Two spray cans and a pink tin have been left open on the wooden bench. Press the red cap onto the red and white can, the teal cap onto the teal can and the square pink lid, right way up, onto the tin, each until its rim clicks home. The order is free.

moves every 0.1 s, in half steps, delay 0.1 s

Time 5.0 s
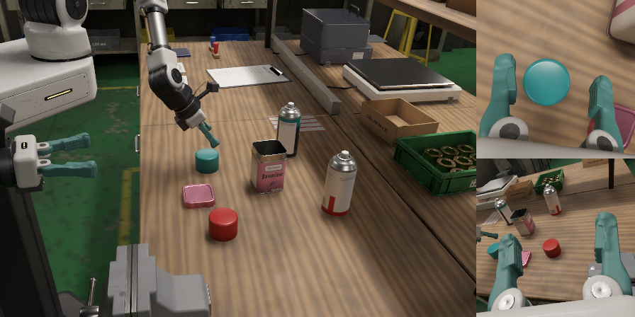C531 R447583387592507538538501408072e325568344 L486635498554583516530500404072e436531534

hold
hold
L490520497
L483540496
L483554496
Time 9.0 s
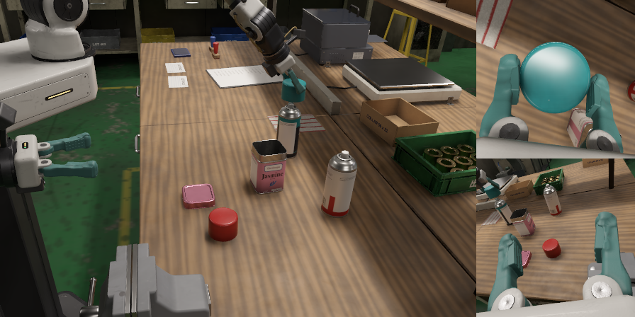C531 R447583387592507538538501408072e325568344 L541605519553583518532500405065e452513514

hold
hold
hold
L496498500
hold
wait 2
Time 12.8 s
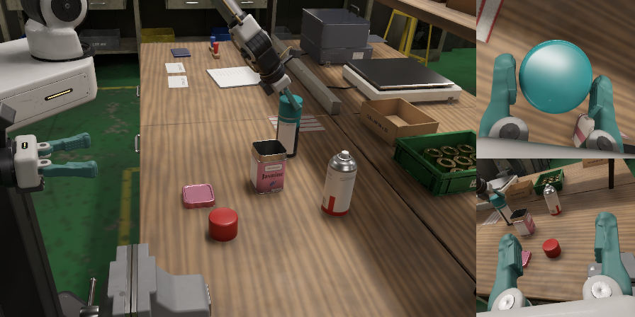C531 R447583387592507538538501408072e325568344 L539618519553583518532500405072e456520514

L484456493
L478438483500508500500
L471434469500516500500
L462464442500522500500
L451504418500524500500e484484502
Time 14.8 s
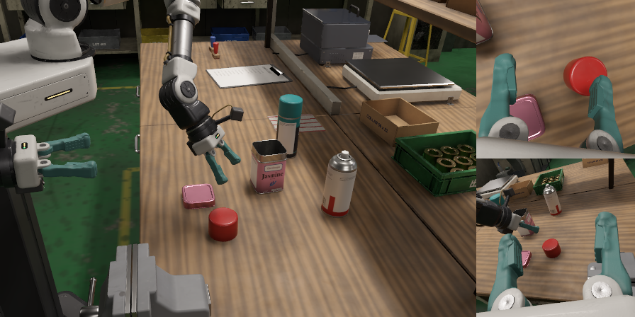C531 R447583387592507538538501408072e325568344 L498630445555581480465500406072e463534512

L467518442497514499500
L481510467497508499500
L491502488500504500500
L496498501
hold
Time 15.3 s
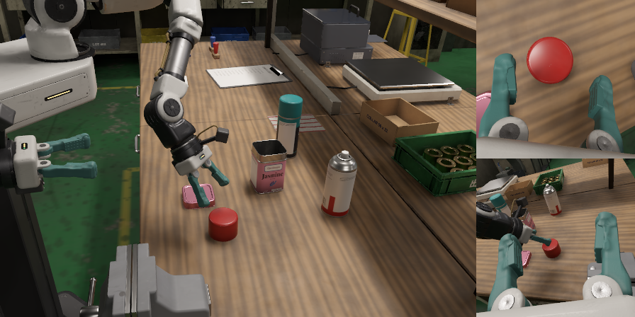C531 R447583386592507538538501408072e325568344 L491634432553581474456500410072e468541506

hold
L506510498
L515524494
L520540492
L522548491
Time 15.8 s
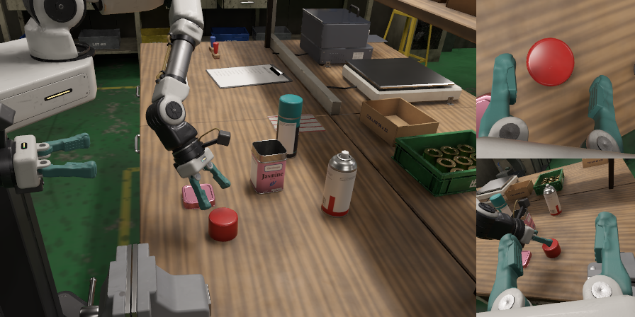C531 R447583387592507538538501408072e325568344 L493636432553581474456500410072e468543504

L515548494
L506544498
L500532500
L498522501
hold
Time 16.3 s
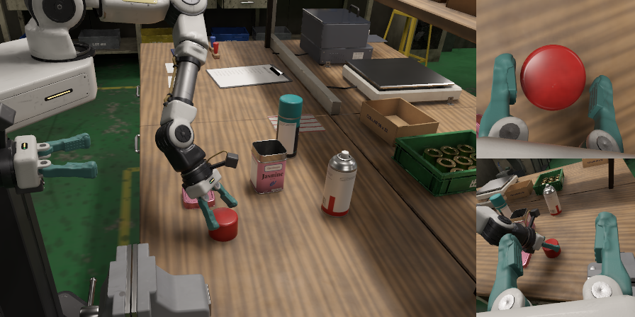C531 R447583387592507538538501408072e325568344 L496648430553581474456500410072e470552501

L498502501
hold
L498498501500500500484
hold
hold
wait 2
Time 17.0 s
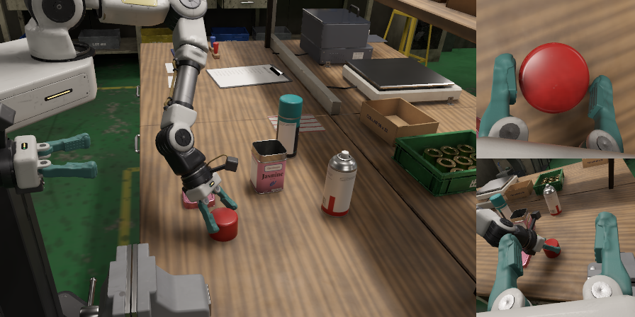C531 R447583386592507538538501408072e325568344 L496649430553581474456500410068e470553501

hold
L498486501
L501466502500496500500
L513440506500494500500
L529418512500490500500
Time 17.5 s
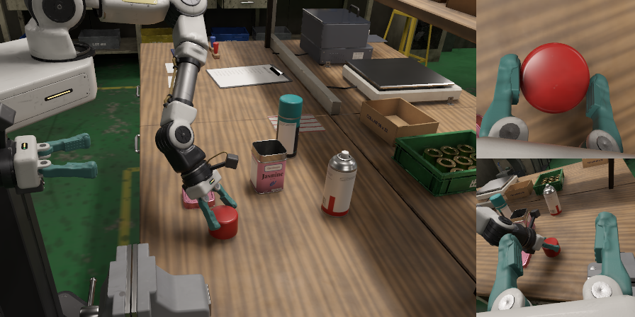C531 R447583386592507538538501408072e325568344 L496646430553581475457500410064e470551501

L550412519500490500500
L570420524499488498500
L586432528499488498500
L594440532500488500500
L597444535500488500500
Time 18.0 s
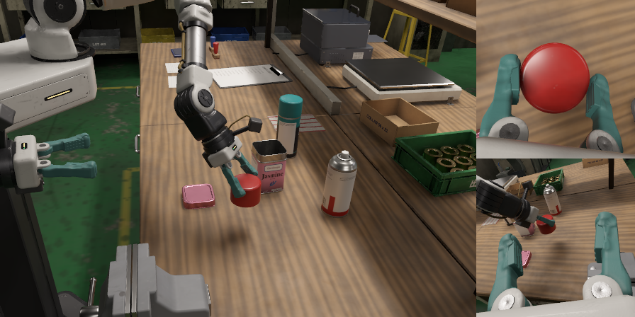C531 R447583387592507538538501408072e325568344 L510627435555581479465500406064e468534503

L597446535499488498500
L595448534499488498500
L597448533500488500500
L597448533500488500500
L594448532500488500500e506494478
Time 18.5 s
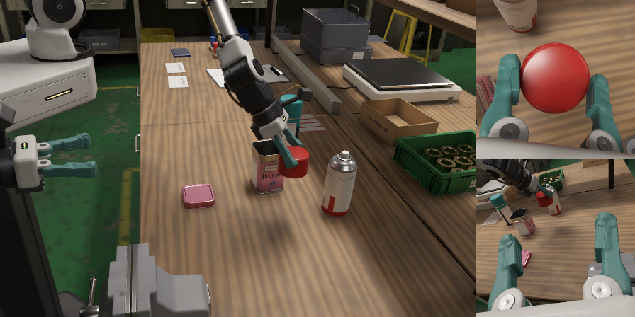C531 R447583387592507538538501408072e325568344 L536614444557581485475500403064e467523498

L595448534499488498500e510512487
L593450534499488498500e513526490
L578466530500490500500
L551500521502492499500
L526518511
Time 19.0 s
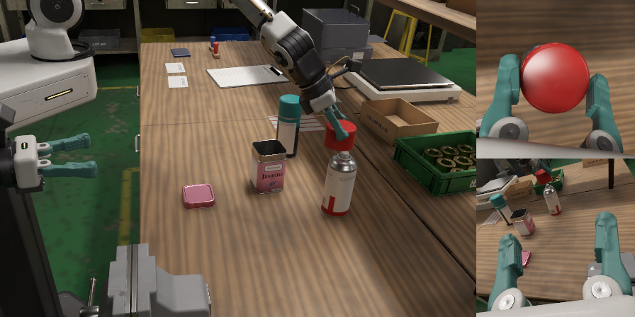C531 R447583387592507538538501408072e325568345 L559602452558581490484499401064e469526494

hold
L499504503500498500500
hold
hold
L496514500
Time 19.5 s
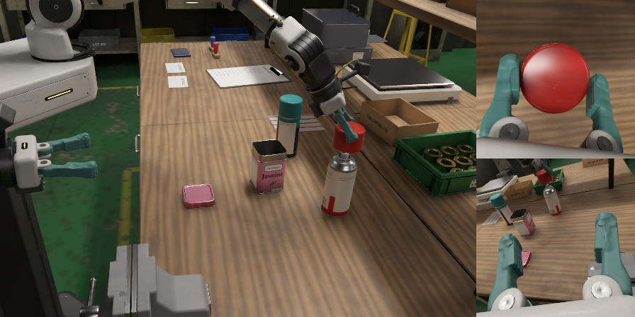C531 R447583387592507538538501408072e325568345 L563605453559581492487500401064e471529493

L496532500
L496544500
L497548499
L497540499
L496530501
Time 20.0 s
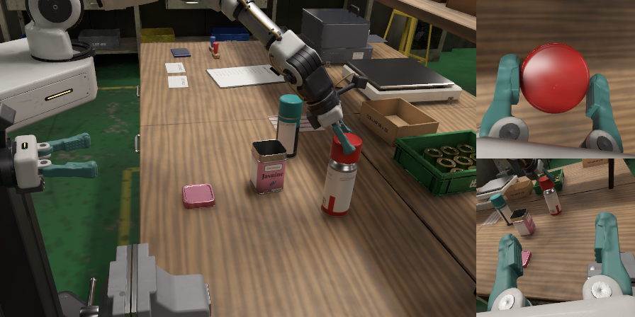C531 R447583387592507538538501408072e325568344 L563613453558581492487500401064e472534491

L496520501
L496522501
L496530501
L498534501
L498534501
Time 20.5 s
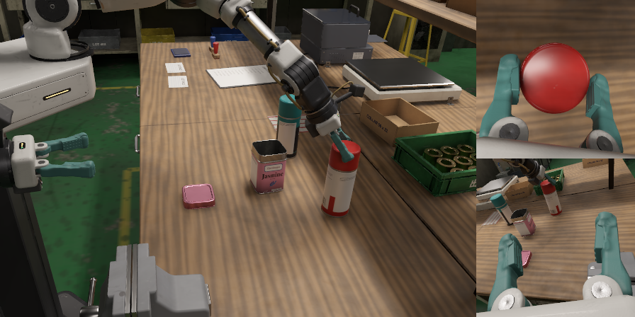C531 R446583386592507538538501408072e325568344 L563617453560580492487500401065e473537490

L498532501
hold
hold
L498516501
L496504500
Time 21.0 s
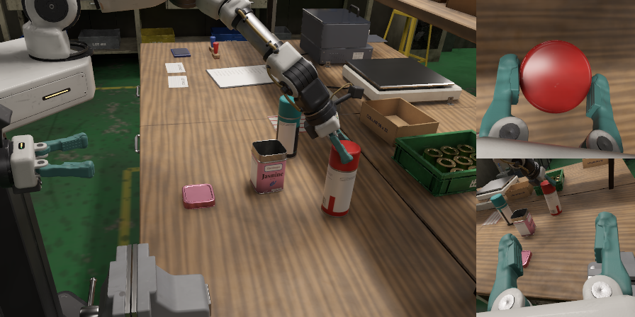C531 R446583386592507538538501408072e325568344 L563618453560580492487501401065e473537490

L497494499
L497484499
L496482500
hold
hold
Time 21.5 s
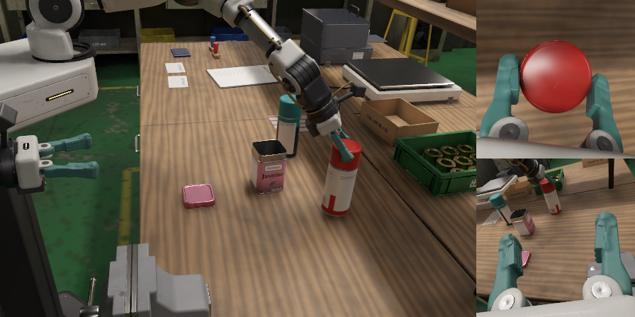C531 R448583387592507538538501408072e325568344 L563616453558581492487500401065e473535491

hold
hold
hold
hold
L496502501
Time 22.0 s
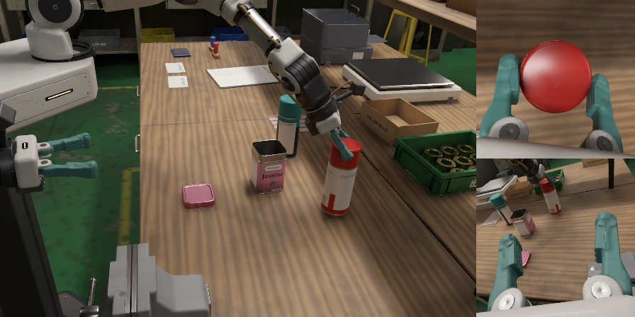C531 R447583387592507538538501408072e325568344 L563616453558581492487500401065e473535491

L498508501
L498508501
L497504499500500500510
L496500500
hold
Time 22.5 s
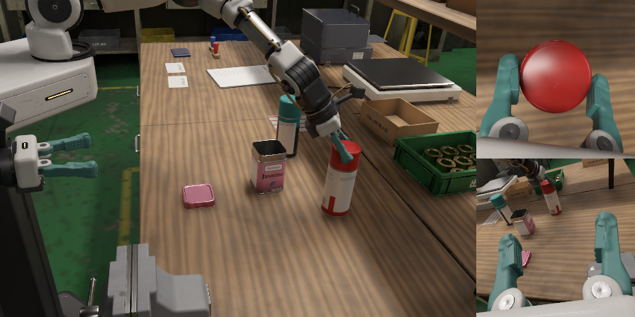C531 R447583387592507538538501408072e325568344 L563617453558581492487500401065e473536491

hold
hold
hold
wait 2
R500502504 L494490500
R510510515498502505500e522504489 L488472503
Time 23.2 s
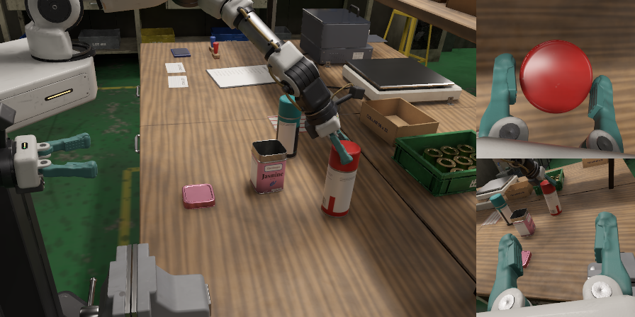C531 R447583387592507538538501408072e325568344 L563618453558581492487500401072e473536491

R520518529497506510500e543504479 L473456508500502500500
R529524542496508512500e566506472 L445456519500508500500
R537530550497508514500e583510470 L418470532500514500500
R542536559495508519500e601514473 L400488541500518500500
R546540562495510521500e611520482 L393504544500518500500
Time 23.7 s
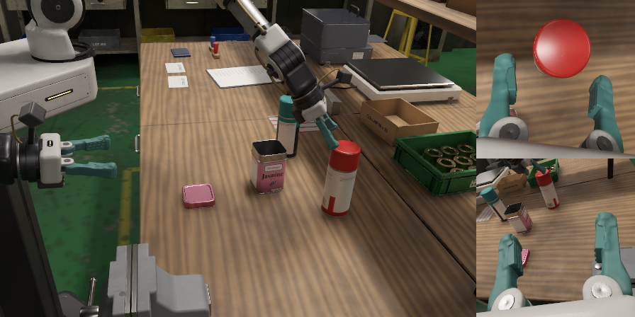C531 R454588394593515534534502406072e337570340 L553610457558581490482500402072e468524498

R546542563494512522500e620522494 L390510543499518503500
R548542563494512522500 L390512543499518503500
R546542563494510522500e622518516 L392512542499518503500
R546542563493510520500e618518527 L392512542500518500500
R546540563493510520500 L390510543500518500500
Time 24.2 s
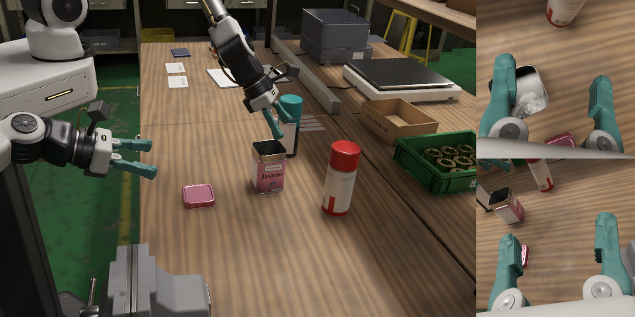C531 R466599410591533525525503403072e366576339 L526612467556581481467500406072e453516514

R544540562495510521500 L392508542498520501500
R544542564495510521500e602510557 L390508543499520503500
R543540560495510521500e606484557 L392510542501518502500
R540536557495510519500e601466555 L396510541500518500500
R534530549494508517500e579476555 L405508537500516500500
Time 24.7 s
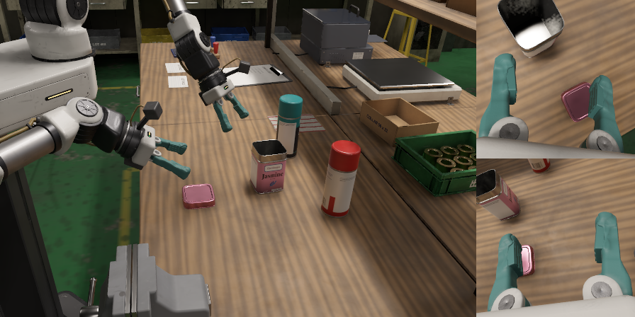C531 R479609426585550515516502401072e393578351 L499614478552581472453500412072e433515529

R529524540494508513500e556492551 L419506530498514501500
R520518529497506510500 L442504521498510501500
R508508514 L469502510
L490500502501502502500
hold
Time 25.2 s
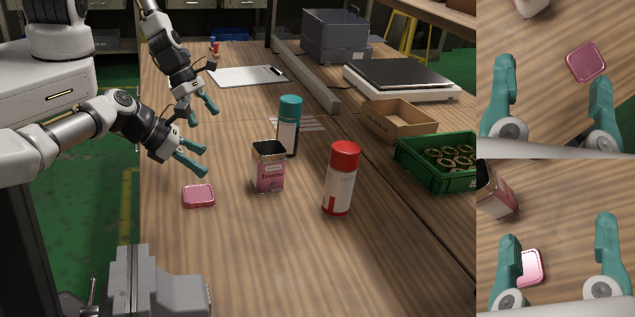C531 R485615435581559508510500400072e406575362 L483616485549580467444500417072e417514533

hold
hold
hold
hold
R497496499
hold
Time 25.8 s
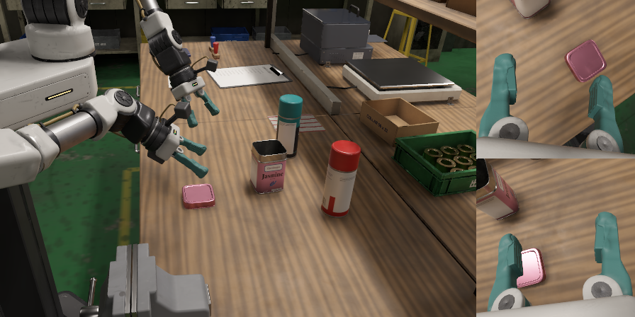C531 R485615435581559508510500401072e406575362 L483616485548581467444499417072e418513532

hold
hold
R496500500 L497500499
R496510500e500510500 L497510499e495516504
R497526499e500526500 L497526499e495532504
R499542498e500542500 L497540499e499546503
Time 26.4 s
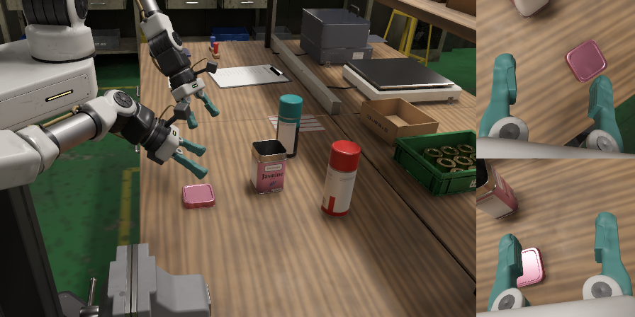C531 R485617435581559508510500401072e406576362 L483618485548581467444499417072e418514533

R497552499e499548503 L497552499e502554506
R497552499e499548503 L497552499e502554506
R497544499e500544500 L498546501e501548502
R497542499e500544500 L498542501e500544500
R497540499e500544500 L497540499e499542498
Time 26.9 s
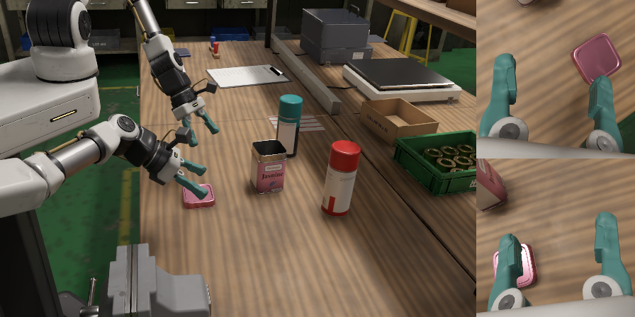C531 R485629435581559508510500401072e406587362 L483630485548581467444499417072e418527534

R498542501e501544502 L497540499e501542497
R498540501e501542502 L497540499e500542500
R497538499e500540500 L497538499e500540500
R497534499e502540499 L497536499e499536498
R497524499e503534497 L497524499e498524490
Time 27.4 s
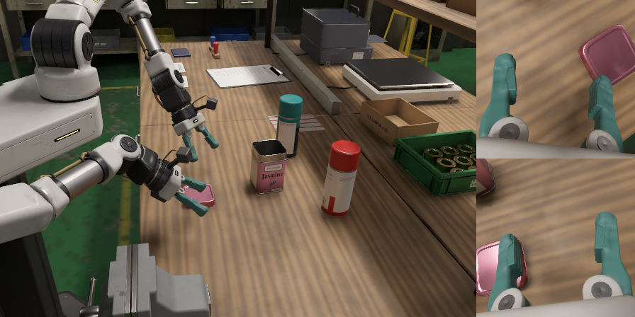C531 R485640435581559508510500401072e406598362 L483641485548581467444499417072e418538534

Re502520499 Le497510493
L498500501
hold
hold
hold
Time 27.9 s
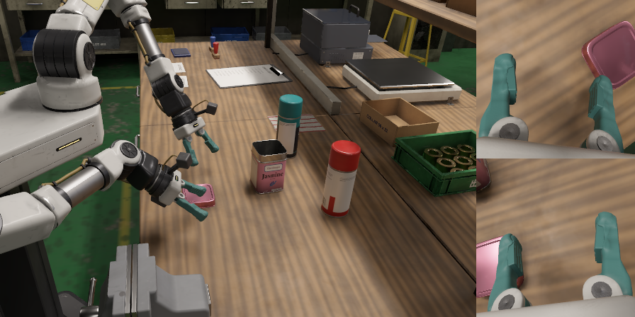C531 R485642435581559508510500401072e406603362 L483643485548581467444499417072e417541533

R497504499 L499502496
R497520503 L500518494
R498538505 L500536494501500497500
R497550508 L500550494
R497552508500498500500e503510514 L500552494
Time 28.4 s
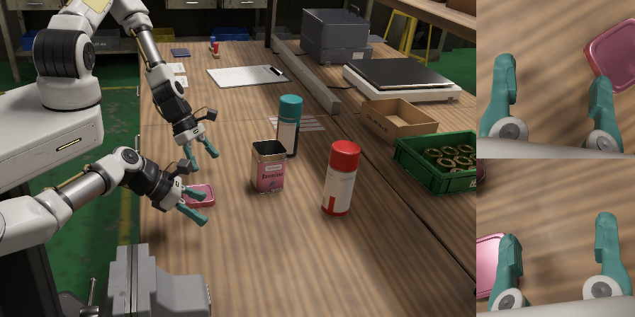C531 R485648436581559508510500400072e406604363 L483648484549581467444500417072e418546535

R495540509e510500513 L500538489
R495526510e513494512 L499524486
R494512513e511496513 L499510486
R495502510 L499502487
R496498506
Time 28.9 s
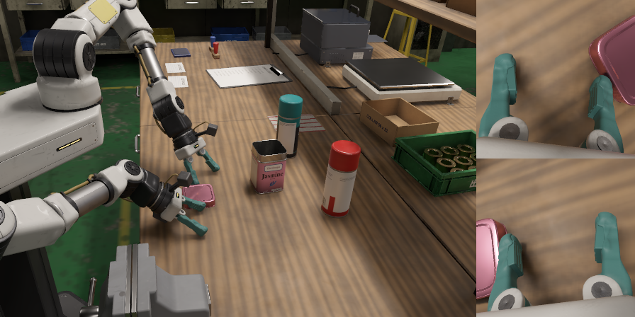C531 R485656438581559509511500401071e408605366 L483656481549581467444501417071e420558539

R496496506 L500494494
R496478506 L498478494
R498456507 L498456494498498501500
R503432507500496500500 L501434497498496501500
R511420511500494500500 L508420499500494500500
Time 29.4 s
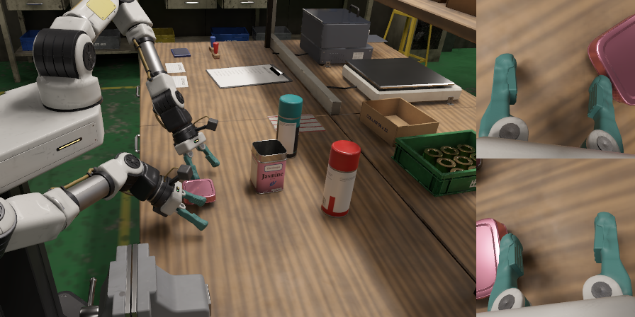C531 R485650439580559508510500401070e408603366 L483650481549581467444500417071e420554538

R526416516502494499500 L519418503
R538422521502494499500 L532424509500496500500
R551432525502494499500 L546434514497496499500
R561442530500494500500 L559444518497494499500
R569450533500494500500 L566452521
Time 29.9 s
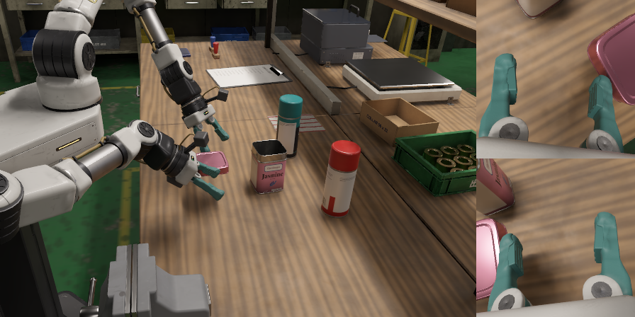C531 R495632442580559511514500401071e414594367 L491632485550581470448500415071e421531526

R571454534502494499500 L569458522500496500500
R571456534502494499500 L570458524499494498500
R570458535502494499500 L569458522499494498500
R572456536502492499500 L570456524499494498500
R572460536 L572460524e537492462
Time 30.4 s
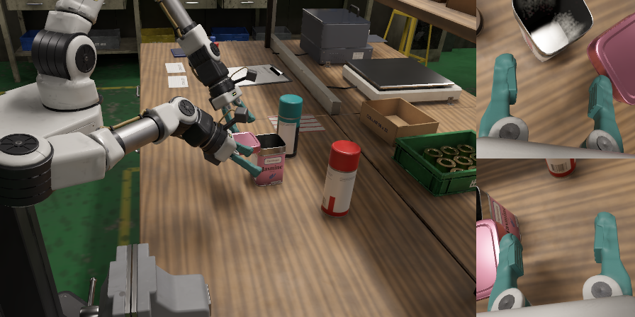C531 R514622450579559514518500402071e422586380 L509623492551581471451500413071e430521511

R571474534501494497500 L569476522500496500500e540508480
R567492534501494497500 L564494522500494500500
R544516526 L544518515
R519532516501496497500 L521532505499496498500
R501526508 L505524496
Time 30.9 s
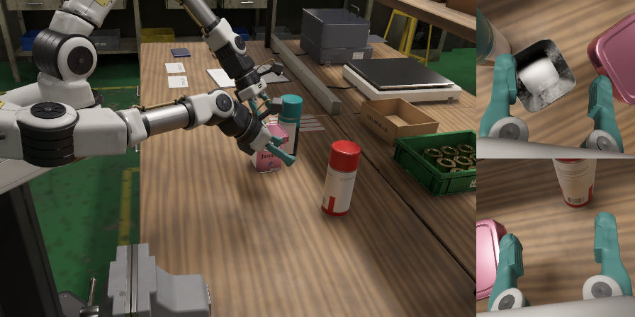C531 R530621456579559517522500402071e425583401 L524622499552581473454500411071e440523507

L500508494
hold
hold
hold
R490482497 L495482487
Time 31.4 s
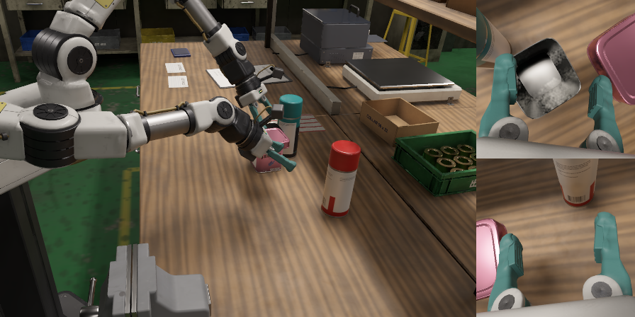C531 R531624456579559518522500403071e425584403 L524624499553581473455500411071e441526509

R484470487 L489470477
R471478464 L475478452500500500500
R457498444501500502500e490512414 L463498433
R450512434 L459512422500502500500
R450516432 L456518421
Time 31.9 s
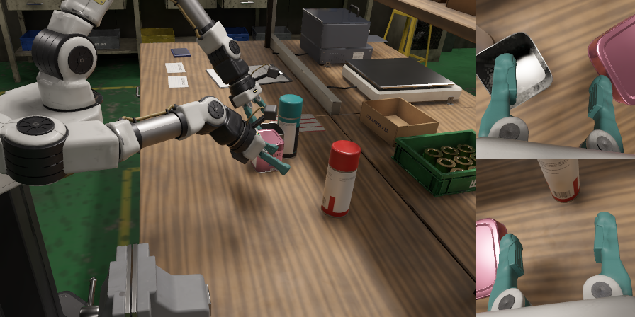C531 R525622447579559517522499402071e424584390 L519622490553581474454501411071e438522506

R453520435502500499500 L457520422
R453524435 L455524423498502501500
R454534438 L459534428
R457546446501502502500 L463546433500502500500
R467560459 L471560449499502498500
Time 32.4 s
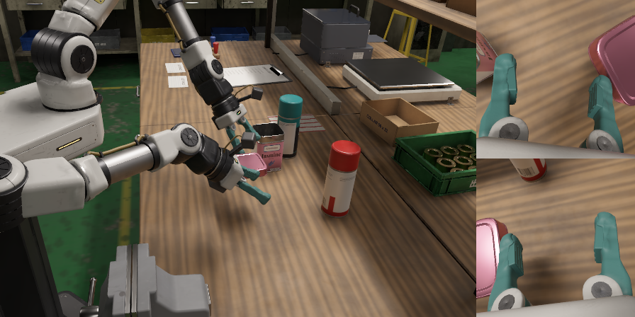C531 R514629429579558517521500402071e416589369 L509629472552581473453500412071e438526512

R476572473 L479570463
R484582487500500500500 L489580477498502501500
R490582497e489550515 L494580485
R493570503 L496570491
R493552505 L497552493
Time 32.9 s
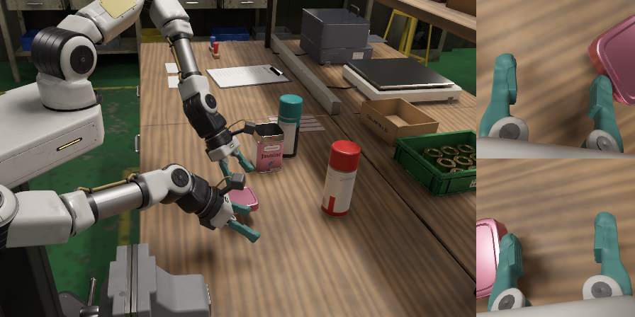C531 R511648423579559515519499402070e411599366 L506648466551581472451500413071e446547523

R491534506 L498534494499500498500
R494522507502500499500 L496520495
R494512507 L498512494
R496508506 L499508496
R496502501 L497502499
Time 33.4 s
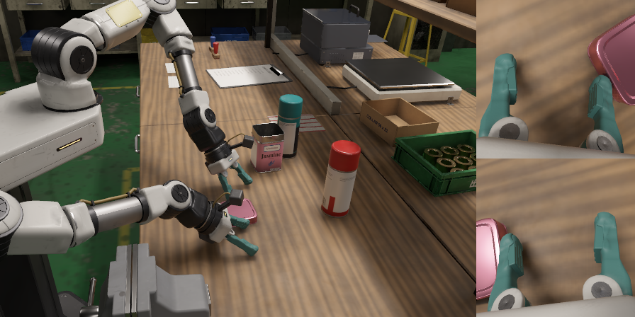C531 R511655423580559515518500402070e410604369 L506656466552581472451501413071e448557526

R499500496 L495498504
R500496489 L495494510
R500490485 L494490513
R499472487 L494472511
R501454491 L494454507
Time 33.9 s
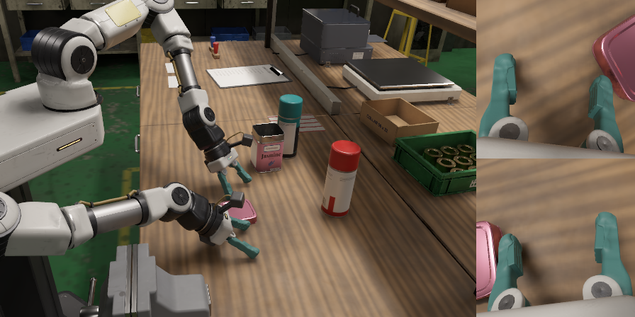C531 R511655421579559515519500402072e410603368 L505655468552581471451500413072e447557527

R500440494 L496440506
R500440494 L495442504
R499460496 L497462503
L498484501
hold
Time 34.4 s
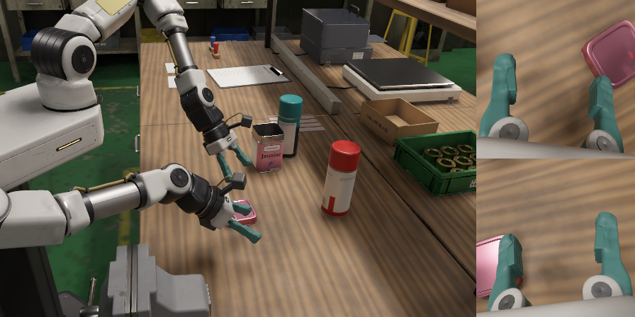C531 R511643420579559515519500402072e410597364 L504644469552581472452500413072e443544524

hold
hold
L498484501500494500460
L500468504500486500460
L502450510500476500460
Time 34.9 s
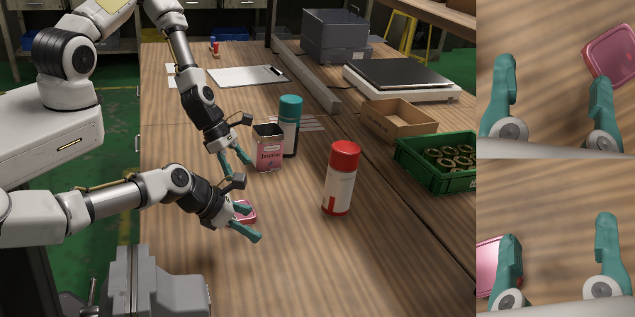C531 R512643420579559515519500402072e410597364 L505642470552581473454500411072e442543524

L507438519500468500500
L512438532500462500460
L519444542501462502468
L523454553501462502500
L528462560500462500500
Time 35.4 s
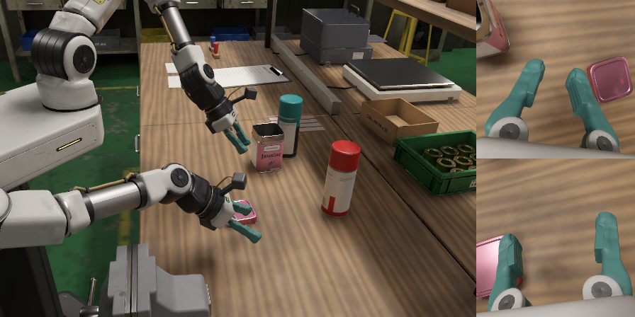C531 R511643420579559515519500402072e410597364 L508628477557581489482500402014e437529517

L527472564500462500500e495474470
L528476566500462500500
L528478566502464499500
L527478563503464501500
L520482552501470502500
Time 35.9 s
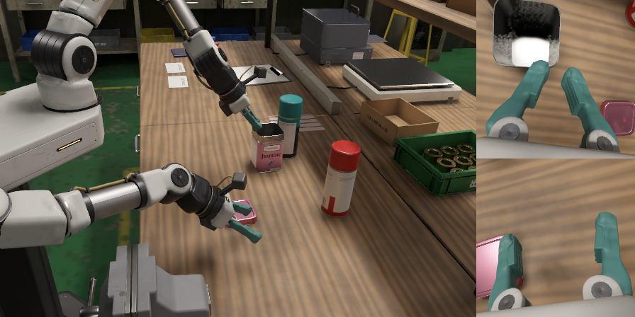C531 R512643420579559515519500402072e410597364 L516622494557582508514500401014e435523509

L515486537500478500500
L505492519
hold
hold
hold
L498498501
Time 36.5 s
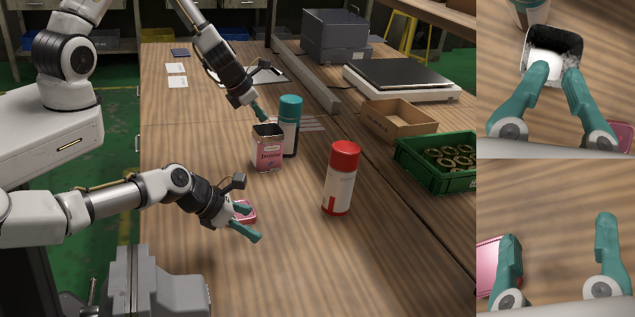C531 R512643420579559515519500402072e410597364 L519620500555582515527500404014e436522507

L500500500
L508510503
L515522505
L522534506
L522544506
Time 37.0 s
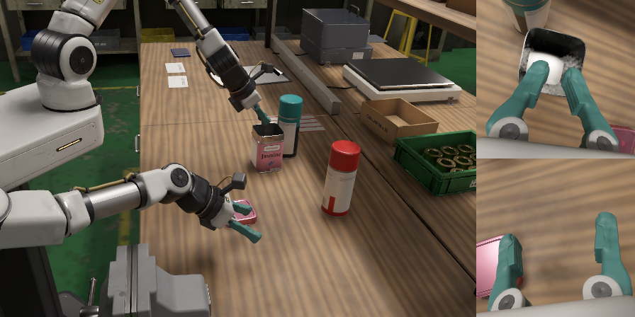C531 R511643420579559515519500402072e410597364 L521623501555582515527500404014e438524509

L515548505
L504544500
L498534501
L496522500500500500533
L497510499
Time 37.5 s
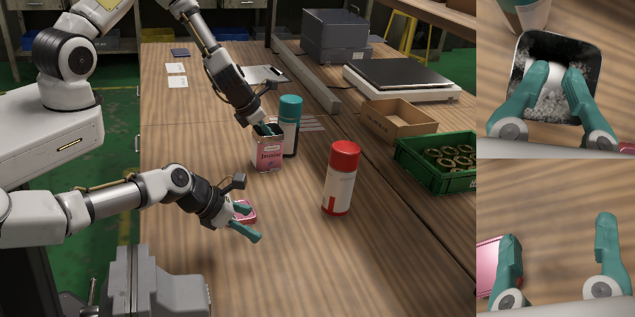C531 R512643420579559515519500402072e410597364 L524634502555582515527500404014e445534515

hold
hold
hold
hold
hold
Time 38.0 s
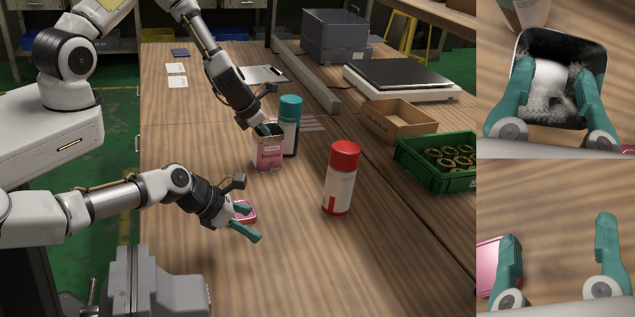C531 R512643420579559515519500402072e410597364 L524635502555582515527500404038e446536515

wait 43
L496494500
L493488498
L487482494
L473484485
L461492477
L459498477
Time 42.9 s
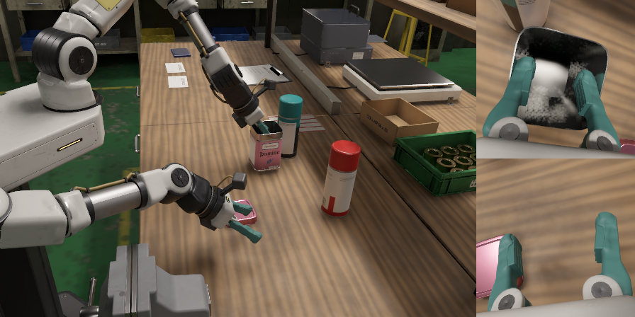C531 R512643420579559515519500402072e410597364 L522633501555582515527500404038e444533515

L467502481
L479508489
L490512495
hold
L497500499
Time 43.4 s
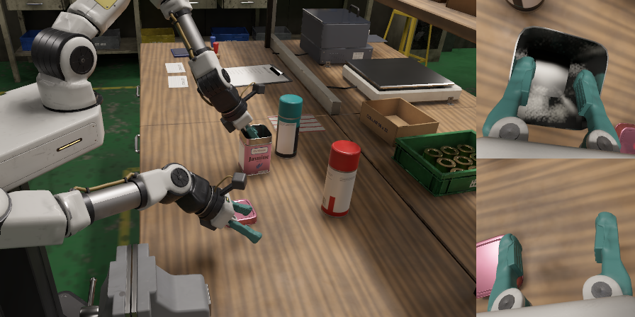C531 R512643420579559515519500402072e410597364 L516635497555582515527500404038e443533516

hold
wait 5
L497496499502500499476
hold
hold
hold
